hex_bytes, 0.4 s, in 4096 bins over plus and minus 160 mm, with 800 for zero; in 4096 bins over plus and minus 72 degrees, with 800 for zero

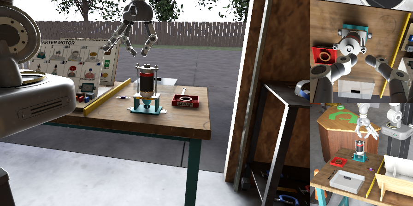R -62 81 829, 0 100 0, -99 0 15, 16, tips 0 -21 175, 30 123 159, 0 18 178, -30 125 157. Base. Camera 329, 0 34 94, 100 -1 0

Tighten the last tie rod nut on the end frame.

7F78429B7802800630E51800800800800800800800800800800800800800800800
